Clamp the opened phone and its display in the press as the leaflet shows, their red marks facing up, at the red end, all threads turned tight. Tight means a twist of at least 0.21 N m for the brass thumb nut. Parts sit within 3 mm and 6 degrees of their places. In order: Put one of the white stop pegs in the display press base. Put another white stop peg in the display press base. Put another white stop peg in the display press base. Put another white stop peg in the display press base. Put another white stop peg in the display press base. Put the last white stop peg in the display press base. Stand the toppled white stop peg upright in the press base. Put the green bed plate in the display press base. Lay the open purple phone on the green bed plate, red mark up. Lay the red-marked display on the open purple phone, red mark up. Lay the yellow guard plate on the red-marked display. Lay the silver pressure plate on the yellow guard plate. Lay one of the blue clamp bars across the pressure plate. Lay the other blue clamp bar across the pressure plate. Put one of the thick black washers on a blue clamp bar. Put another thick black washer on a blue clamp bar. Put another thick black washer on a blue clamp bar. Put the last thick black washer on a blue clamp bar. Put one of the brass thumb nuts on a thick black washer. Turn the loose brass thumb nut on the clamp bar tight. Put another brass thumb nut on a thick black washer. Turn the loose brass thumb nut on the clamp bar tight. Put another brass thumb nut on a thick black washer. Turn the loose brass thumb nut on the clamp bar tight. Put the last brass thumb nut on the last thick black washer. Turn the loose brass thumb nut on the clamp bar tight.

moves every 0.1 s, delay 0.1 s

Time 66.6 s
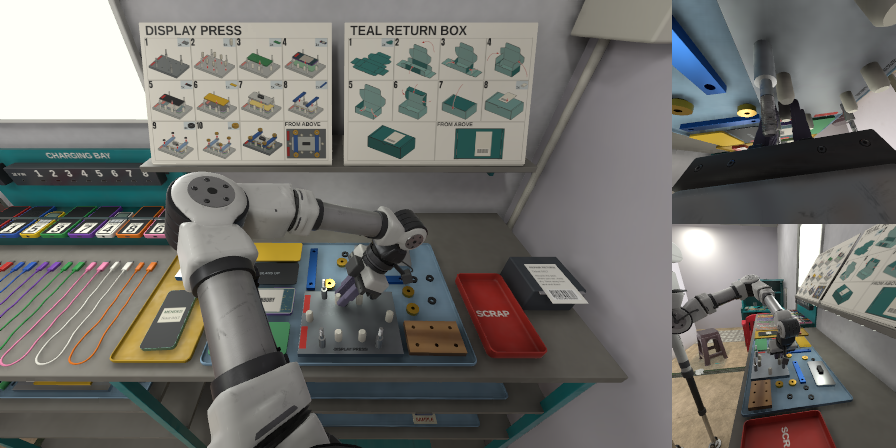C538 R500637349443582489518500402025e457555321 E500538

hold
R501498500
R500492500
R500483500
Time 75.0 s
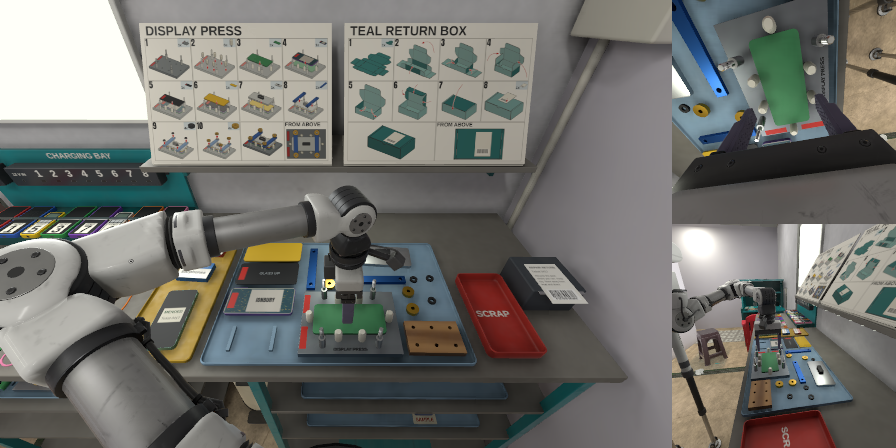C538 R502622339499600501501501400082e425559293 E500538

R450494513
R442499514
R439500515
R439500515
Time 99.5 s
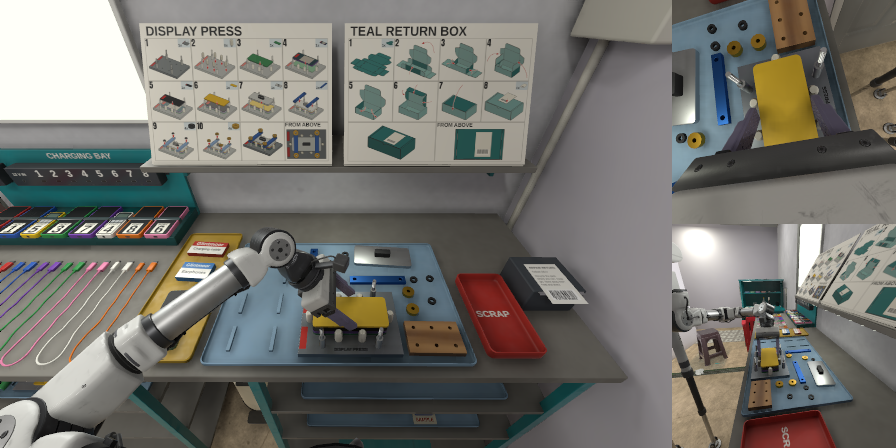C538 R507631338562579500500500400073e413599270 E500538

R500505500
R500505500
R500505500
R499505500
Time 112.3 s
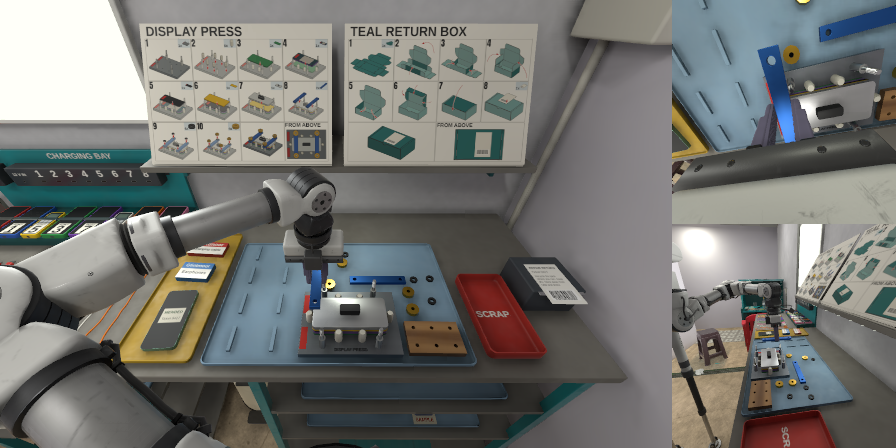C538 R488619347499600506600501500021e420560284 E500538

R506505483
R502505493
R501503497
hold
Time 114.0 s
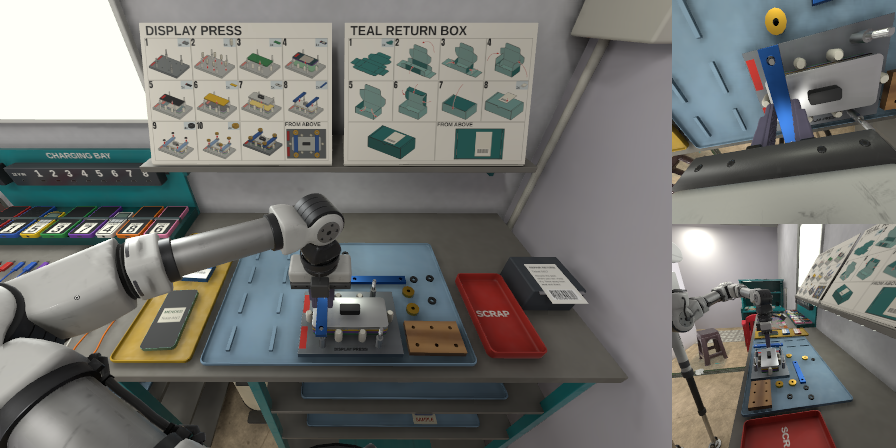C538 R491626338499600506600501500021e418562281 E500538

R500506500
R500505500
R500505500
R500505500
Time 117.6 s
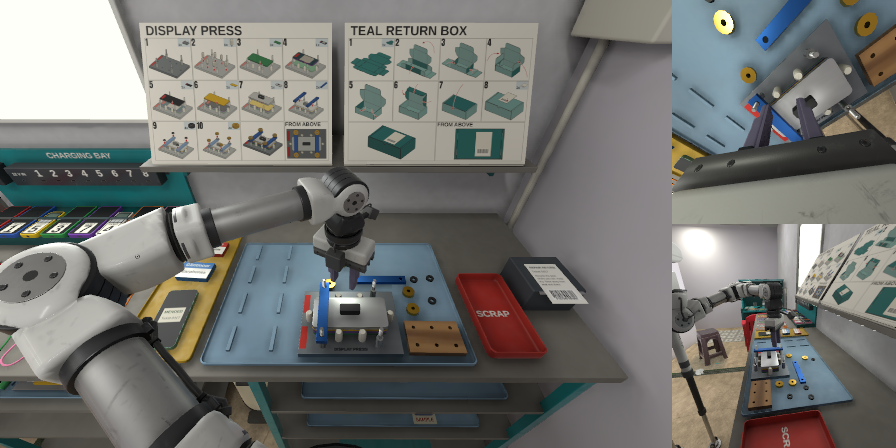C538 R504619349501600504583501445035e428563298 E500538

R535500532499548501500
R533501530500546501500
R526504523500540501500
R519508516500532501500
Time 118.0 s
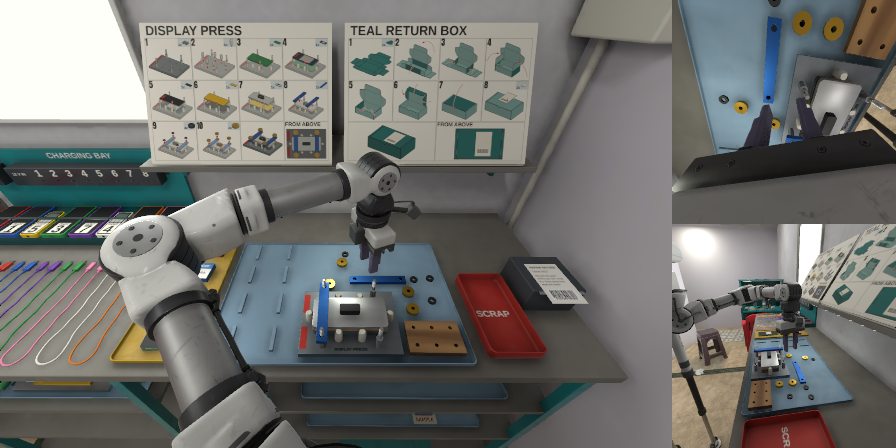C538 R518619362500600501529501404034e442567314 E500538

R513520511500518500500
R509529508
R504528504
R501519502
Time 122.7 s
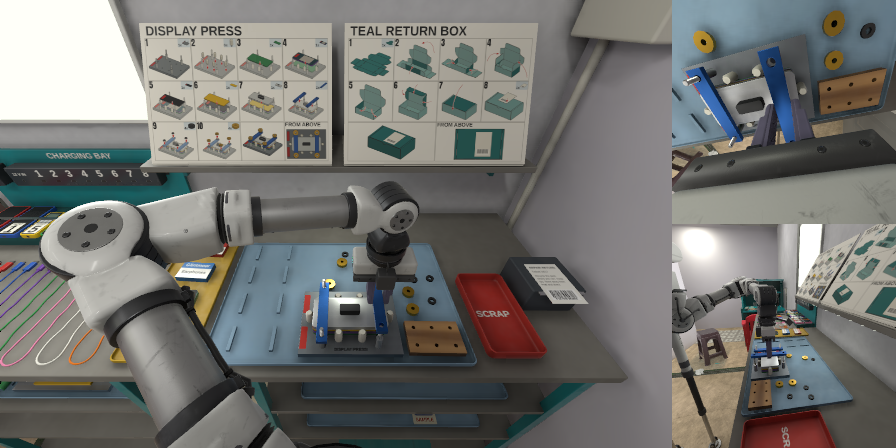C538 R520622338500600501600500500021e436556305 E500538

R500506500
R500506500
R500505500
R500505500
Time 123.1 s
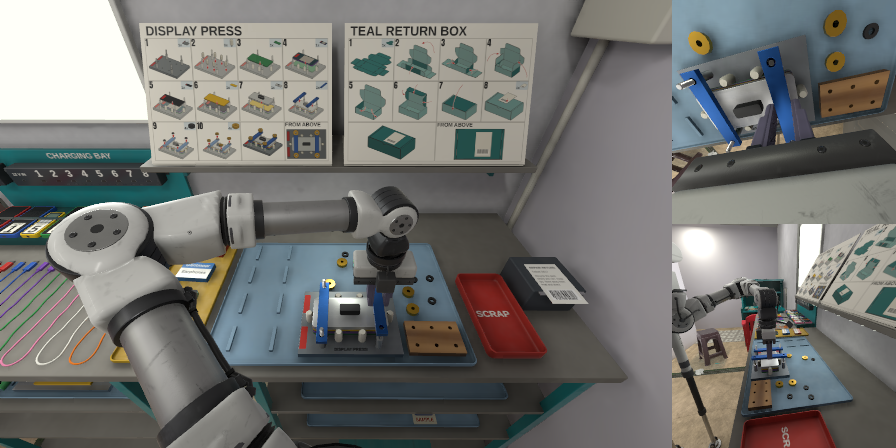C538 R520625338500600501600500500021e436557306 E500538

R500505500
R500506500
R500506500
R500506500
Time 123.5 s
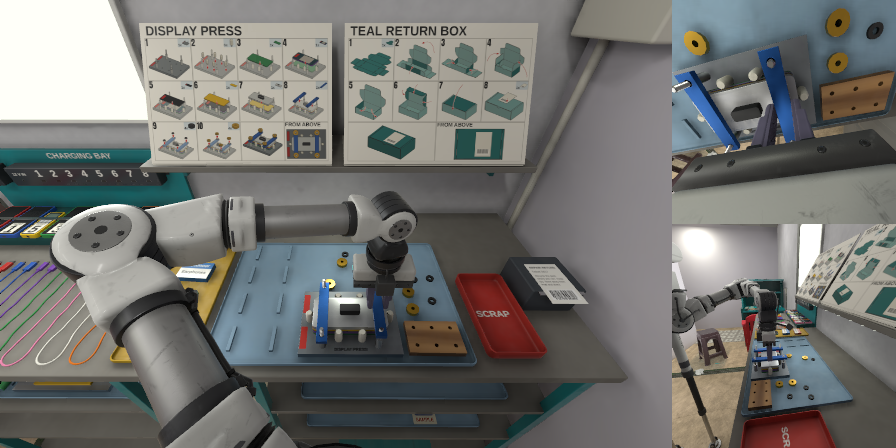C538 R520627338500600501600500500021e436558306 E500538

R500505500
R500505500
R500505500
R500506500
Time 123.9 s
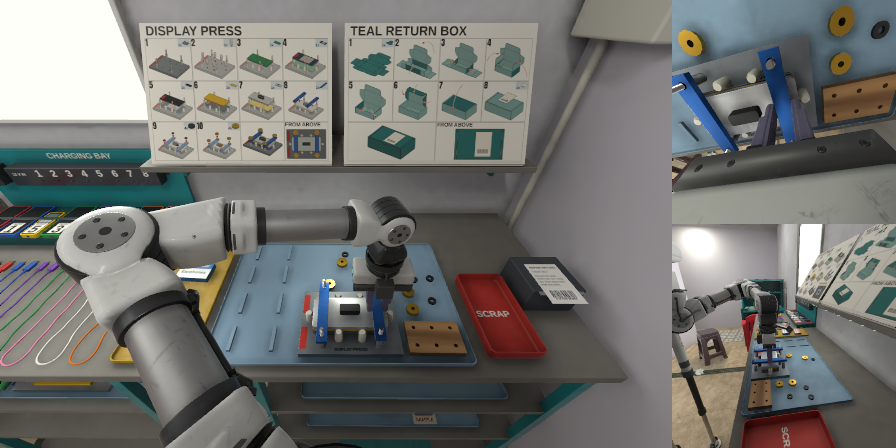C538 R520629338500600501600500500021e436559307 E500538

R500506500
R500505500
hold
hold
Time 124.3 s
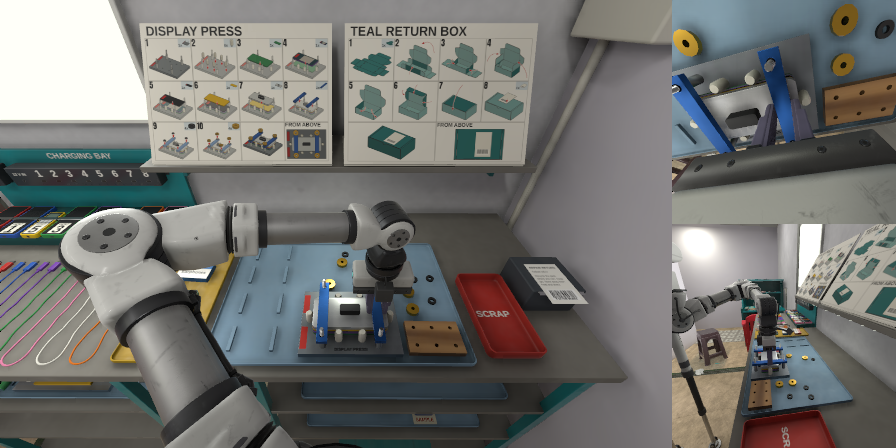C538 R520631338500600501600500500021e437560307 E500538

hold
R500502499
R500502499499500499500
R500503499
R500504499
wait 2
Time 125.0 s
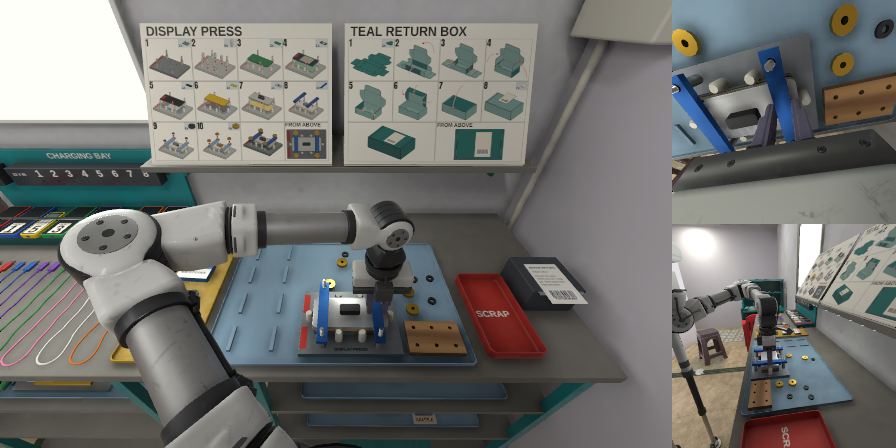C538 R520631338500600501600500500021e436560307 E500538

R500502500
R500500500500500500510
R500500500500500500509
hold
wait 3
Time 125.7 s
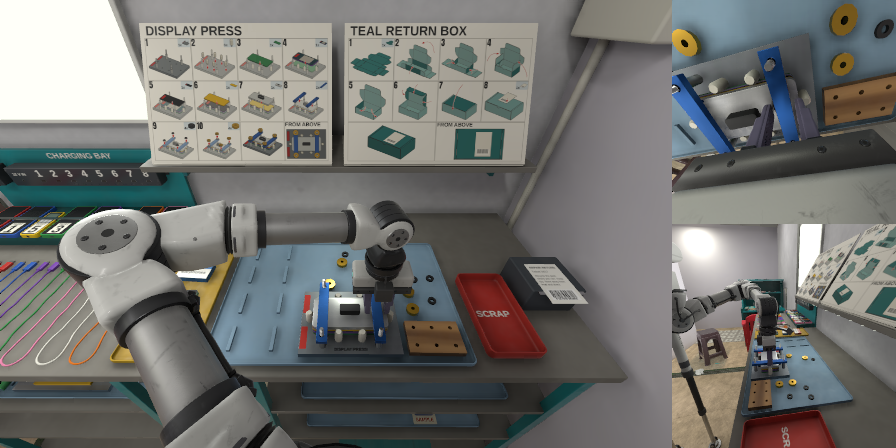C538 R520631338500600501600500500030e436560307 E500538

R500498500
R500492500
R501485500
R505478502
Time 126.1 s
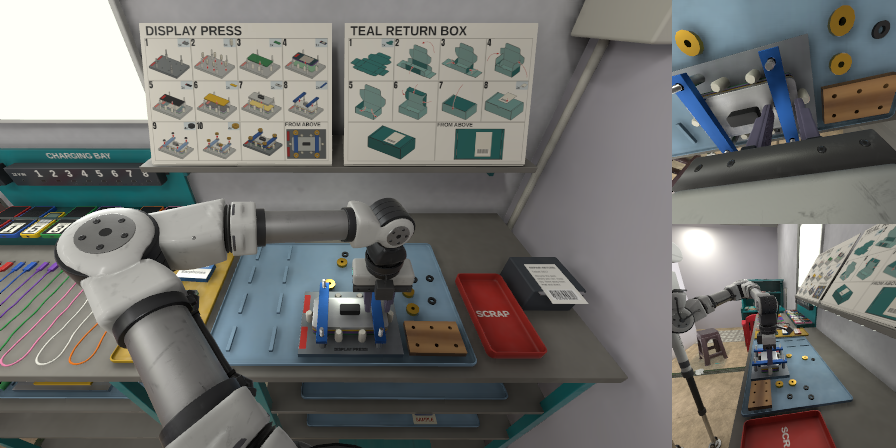C538 R520629338500600501600500500030e436559306 E500538

R511474505500502500500
R521480509500512500500
R532490512500523500500
R545497518500530500500
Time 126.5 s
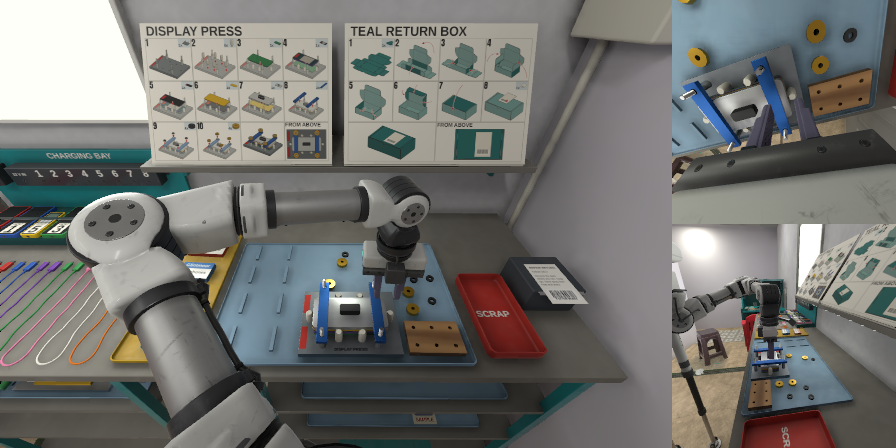C538 R526620341500600501599500489030e440556309 E500538

R553499521500533500500
R554500521500533500500
R548502519500530500500
R538508515500523500500
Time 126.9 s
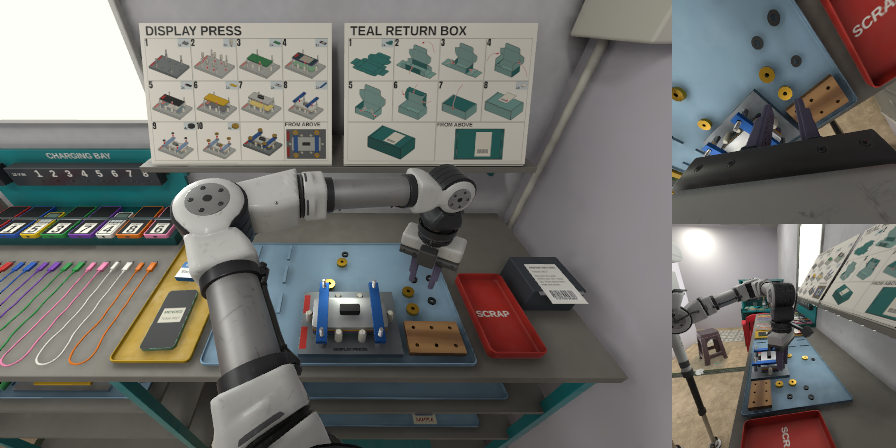C538 R547620349500600500584500445030e458559323 E500538

R527516511501516500500
R515526506501509499500
R506531502
R501526501
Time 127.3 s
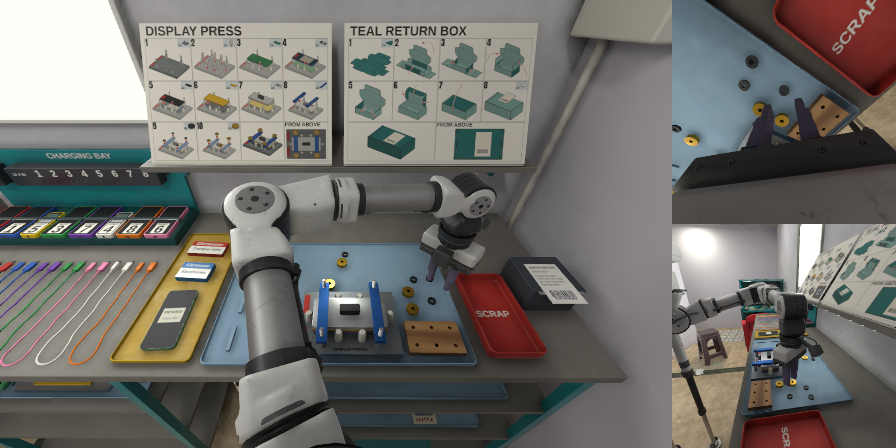C538 R557628353500600500571500429030e470564329 E500538

R500517500
R501508500
hold
R500500500
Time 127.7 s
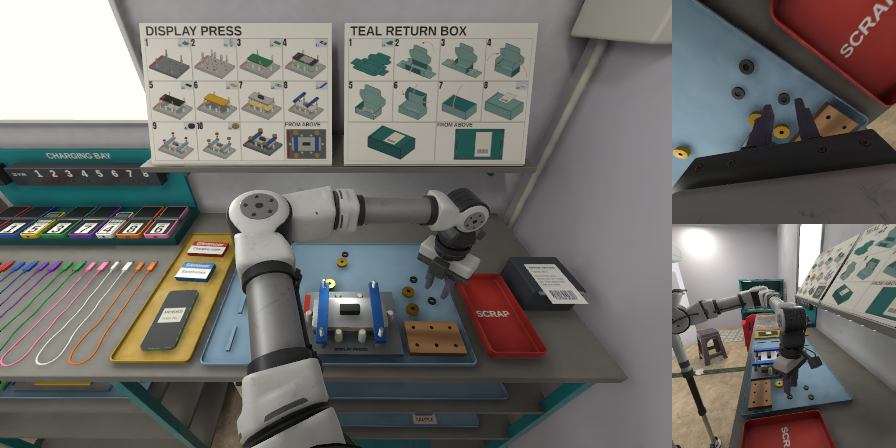C538 R558634353500600500571500430030e470568330 E500538

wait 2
R500506500
R499513499e500511502
R499518499e500512502
R498518500e499510501
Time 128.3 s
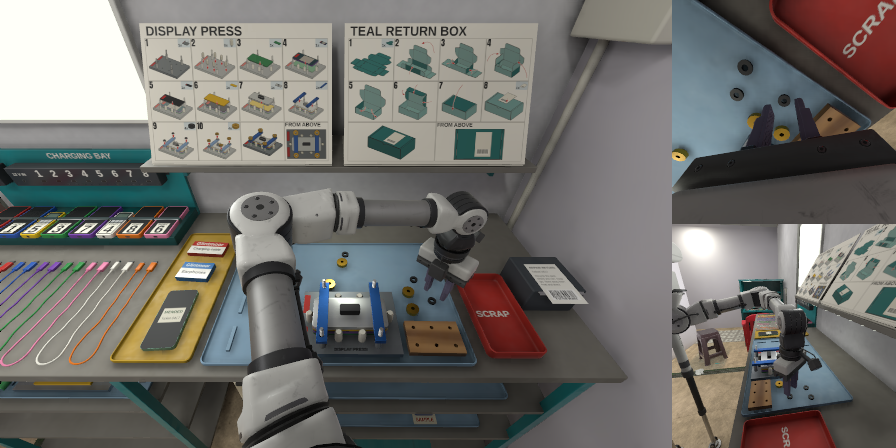C538 R557637353500600500571500430030e470569331 E500538

R499515500
R499511500500500500481
R500506500
hold
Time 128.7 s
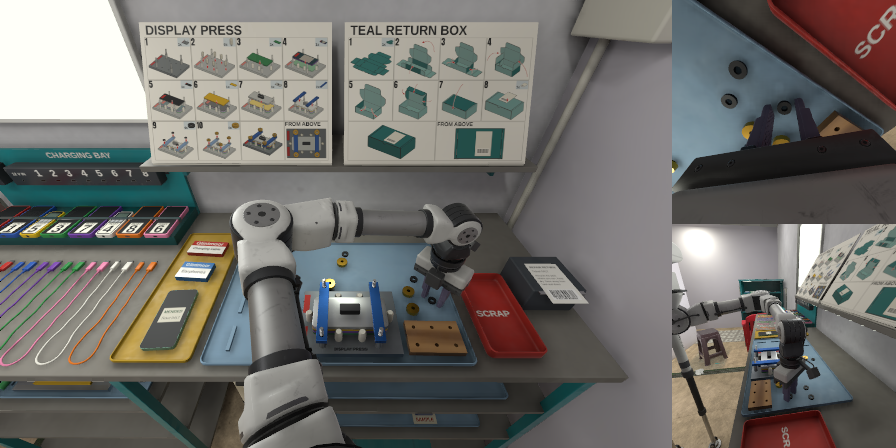C538 R557643353500600500571500430030e470572331 E500538

hold
hold
hold
R500500500
R500494500500500500492
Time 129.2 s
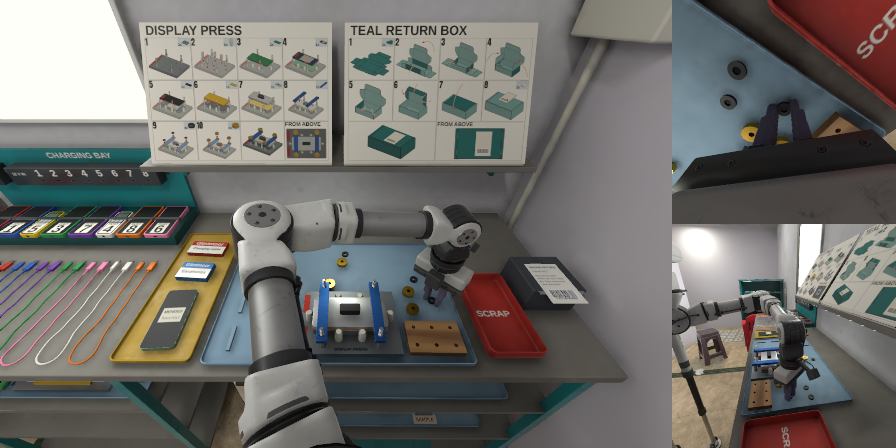C538 R557643353500600500571500429018e470573331 E500538

R500485500
R500471500
R499459500
R496456498
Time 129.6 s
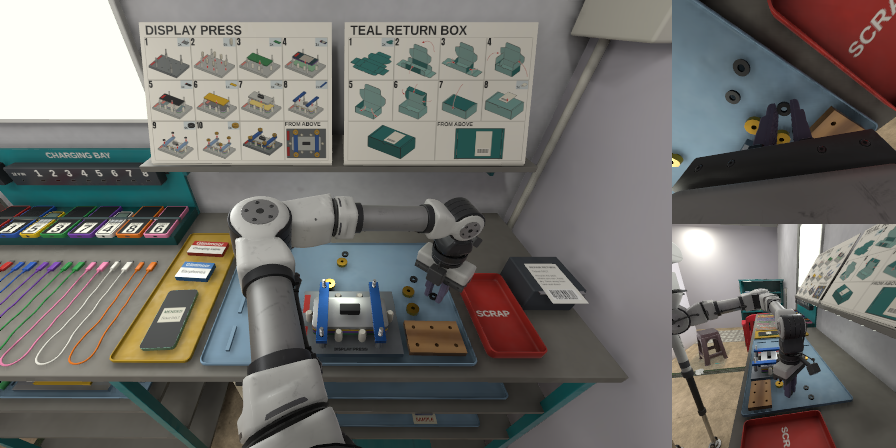C538 R557637353500600501571500429018e470569330 E500538

R490460495
R477473489
R463486484
R451495479
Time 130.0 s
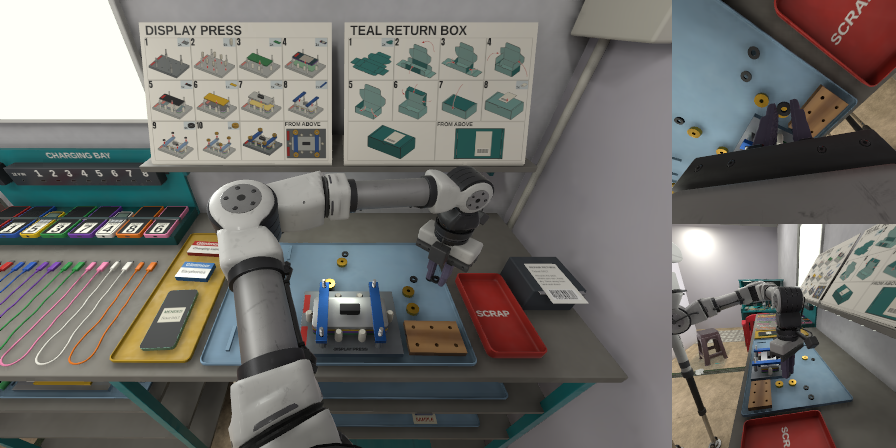C538 R552621351500600501571500430018e465561327 E500538

R445499475
R442501473
R441501474499500501500e448505459
R441500474e450507454
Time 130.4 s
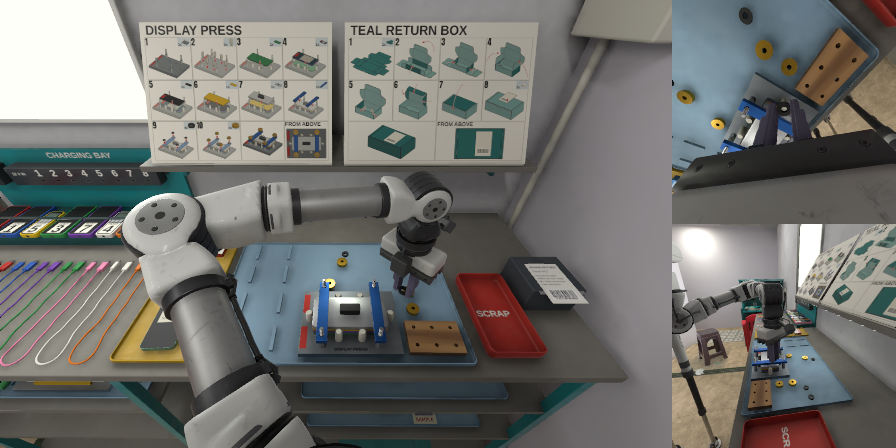C538 R531620341501600501571500430018e444560314 E500538

R442500474e453508449
R444500474
R448501476
R456501480
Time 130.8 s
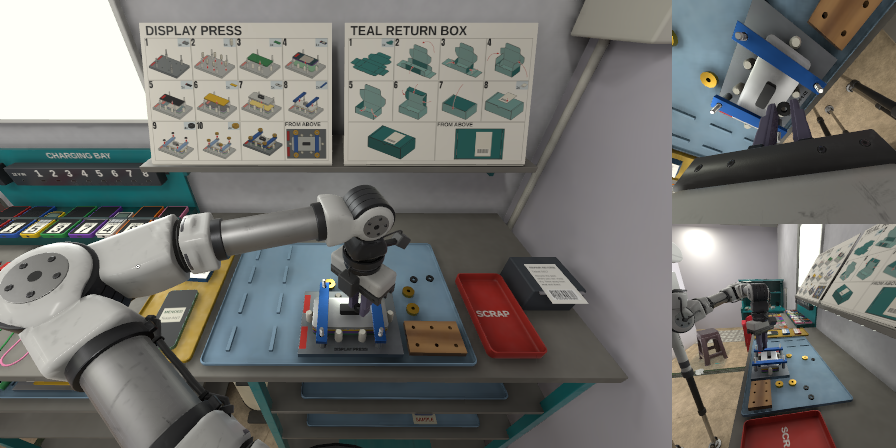C538 R507620330500600501571500430018e424564293 E500538

R467501485
R479503491
R489505496
R496504499
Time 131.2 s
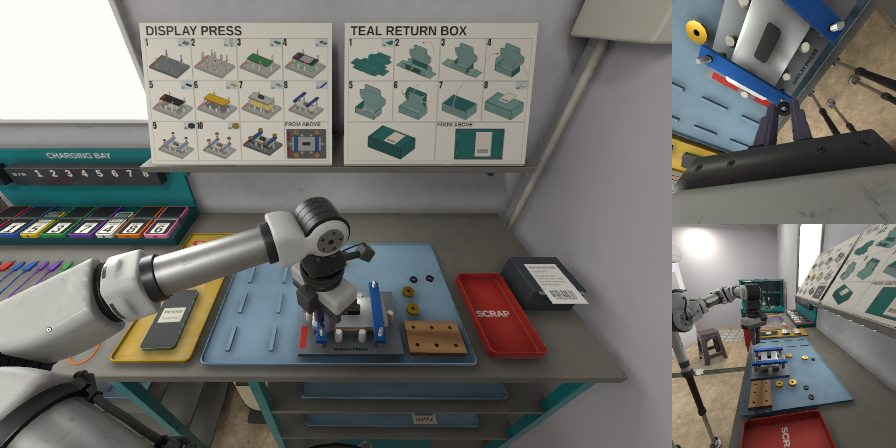C538 R492620323500600500571500430018e415567276 E500538

hold
hold
R500501500
R500503500501500500500
R501505499
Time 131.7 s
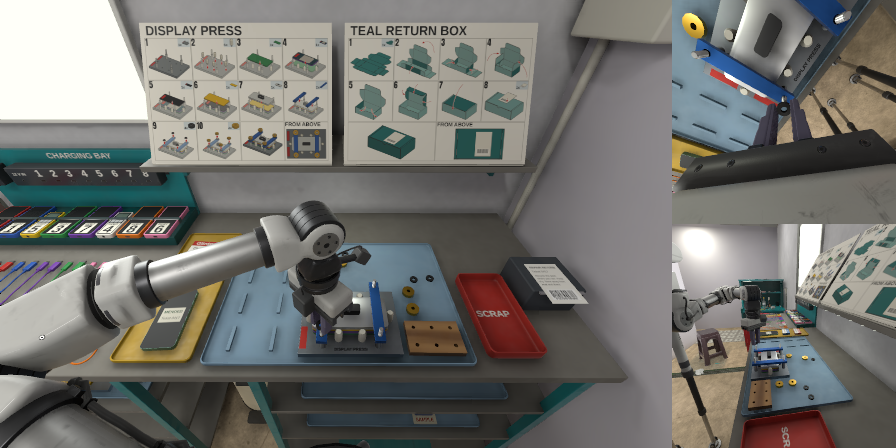C538 R491621323500600500571500430018e415568275 E500538

R501505499
R500504500
R500503501
R500503500
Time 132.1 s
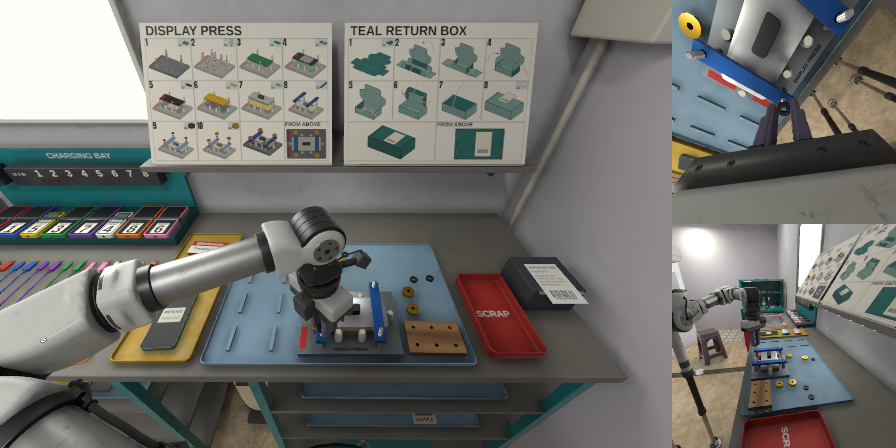C538 R491623323500600501571501430018e414568275 E500538

R500503500
R500504500
R500504500
R500505500
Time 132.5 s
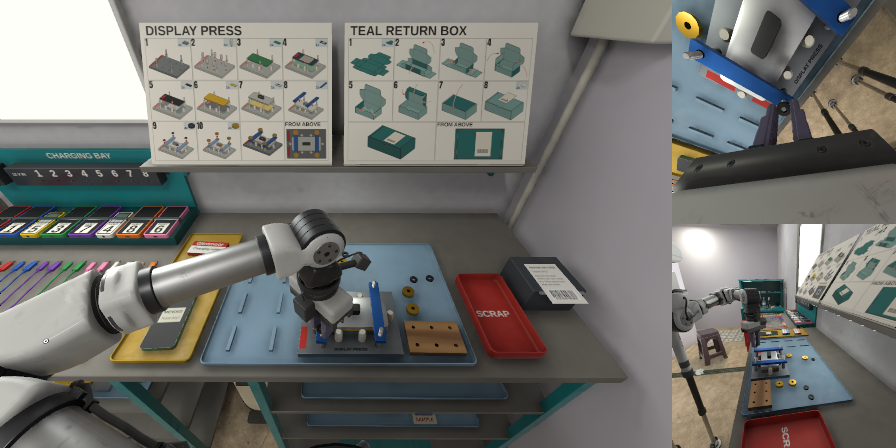C538 R491625323500600501571501430018e414569275 E500538

R500506500
R500506500
R500506500
R500506500
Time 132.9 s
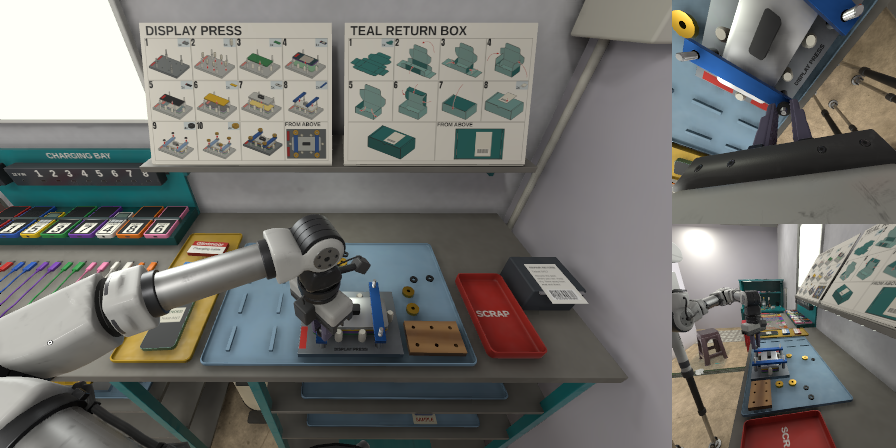C538 R491627323500600501571501430018e414570275 E500538

R500506500
R500505500
R500503500
R500502500
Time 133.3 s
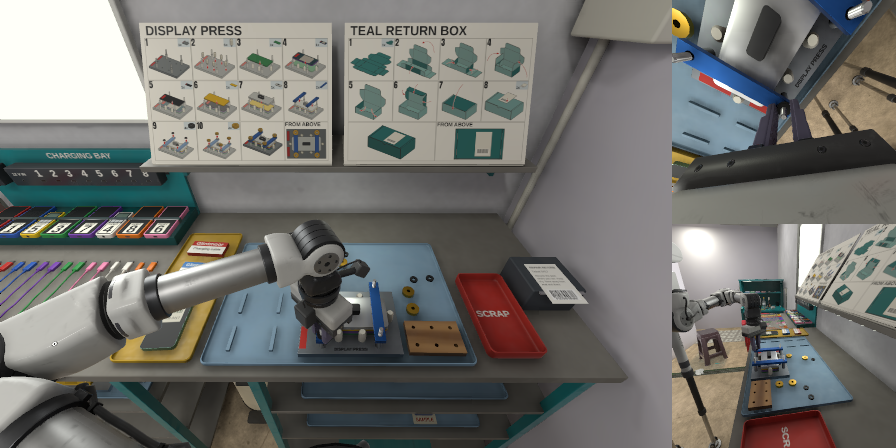C538 R491629323500600501571501430018e414571275 E500538

hold
R500502500500500500504
hold
R500501500
R500500500500500500510
hold
R500498500
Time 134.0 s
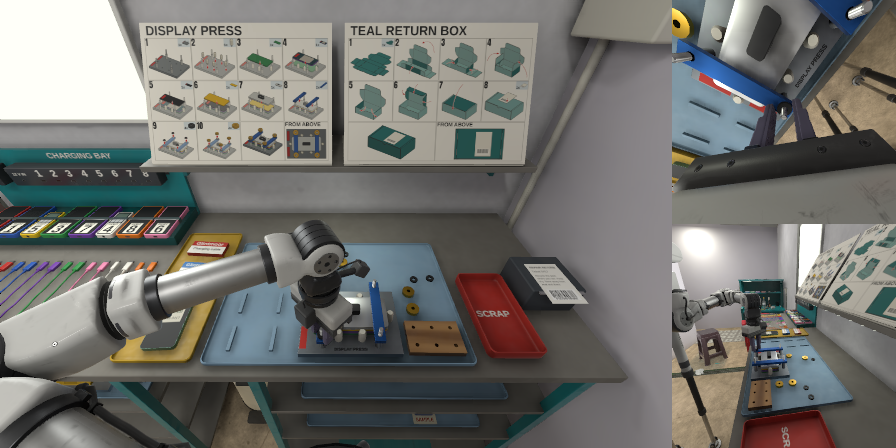C538 R491629323500600501571501430028e414571275 E500538

R500492500
R500484500
R503477502
R507475505500501500500
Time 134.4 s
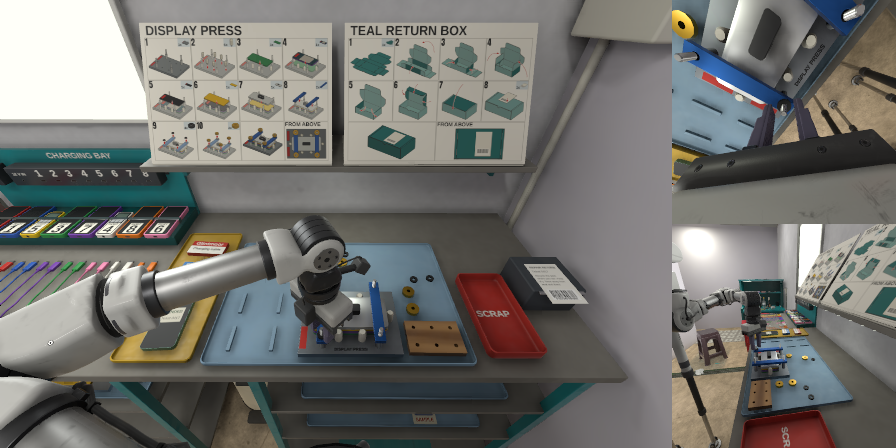C538 R491626323500600501571501430028e414570275 E500538

R518483515500504500500
R530493525500509500504
R542499534500512500500
R549500539500513500500
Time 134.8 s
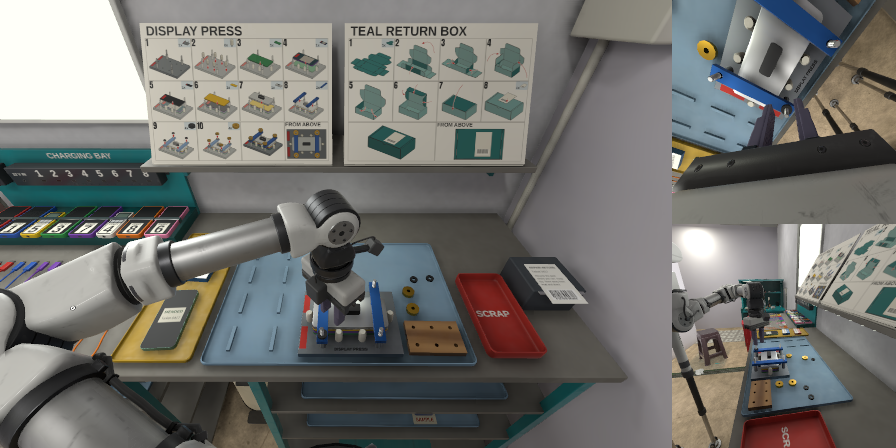C538 R498619329500600501567501425028e419565285 E500538

R553499542500513500500e545499560
R553500543500514500500e548502555
R553500542500514500500e550504549
R553500542501514500500
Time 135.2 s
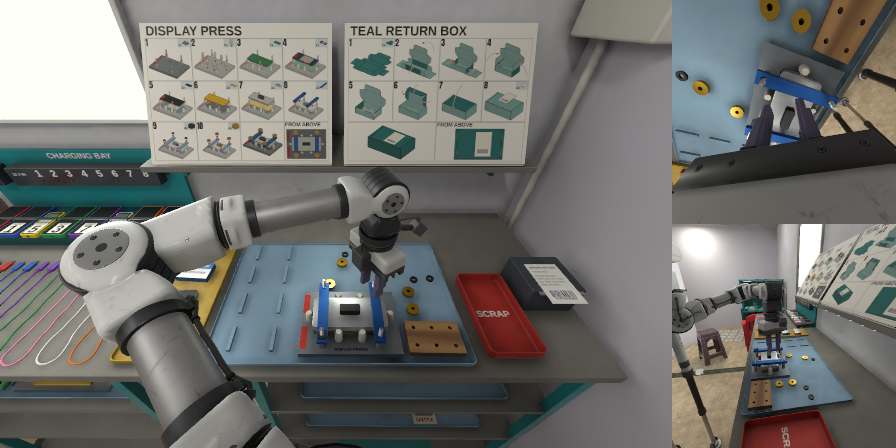C538 R519619345499600500551500414032e437564309 E500538

R552500542501513500500
R549501540501512499500
R541508533500511499500
R530516525501509500500
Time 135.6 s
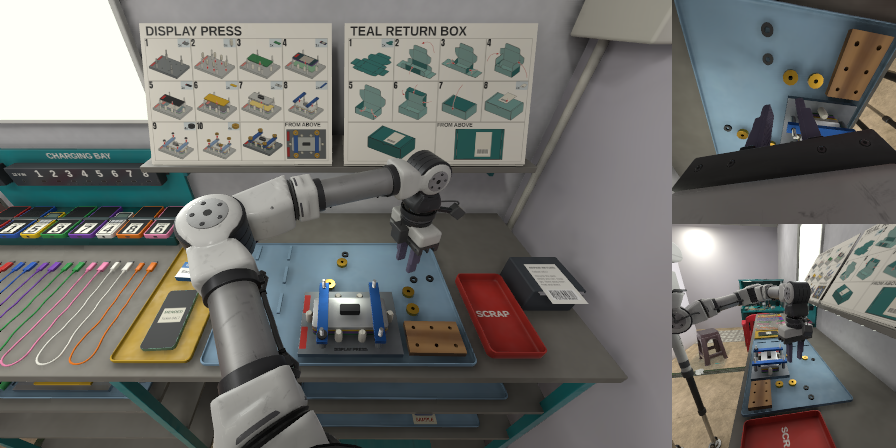C538 R541619362499600500534500406032e459566325 E500538

R517527515501505500500
R508534507
R502530502
R500520500
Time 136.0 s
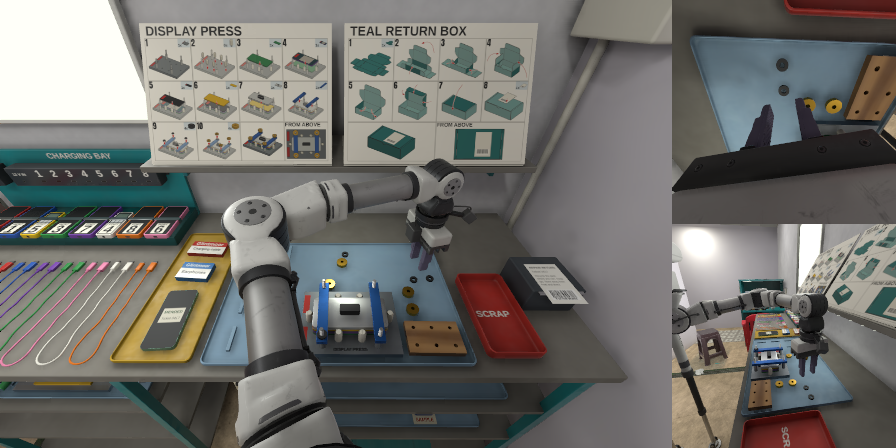C538 R549629369499600500526500403032e469571330 E500538

R499508500
hold
hold
hold
